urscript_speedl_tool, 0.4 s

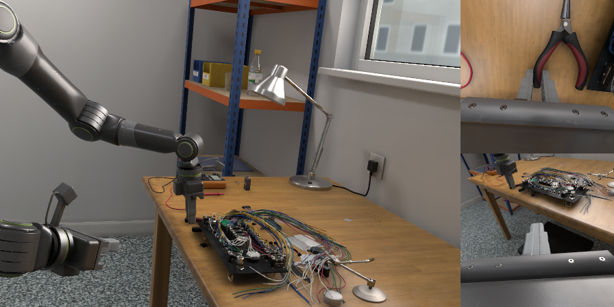R -180 361 796, 48 29 83, 87 0 -50, 0. L -65 475 1275, 10 99 4, 34 0 -94, 13. Camera 488, 2 21 98, 100 -10 0

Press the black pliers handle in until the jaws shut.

speedl(in_tool([0.000, 0.000, 0.000, 0.00, 0.00, 0.00]), a=5) # right
rq_move(255) # right
speedl(in_tool([0.000, 0.013, 0.003, 0.00, 0.00, 0.00]), a=5) # left
rq_move(255) # left
